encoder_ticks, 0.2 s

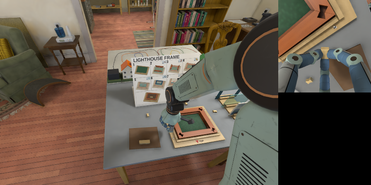R joints 0 11 129 -3 32 -112, 341 -9 65, -1 -3 -100, -41 91 -2, 6, tips 0 -11 147, 10 7 146, -9 5 145. Torso joints 260. Base. Camera 53 197 659, 69 -11 -72, -17 -99 0
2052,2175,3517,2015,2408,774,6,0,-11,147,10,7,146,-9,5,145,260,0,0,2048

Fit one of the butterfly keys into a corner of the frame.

2122,2150,3559,2022,2391,752,0,0,-2,142,0,-3,139,-2,2,142,260,0,0,2048
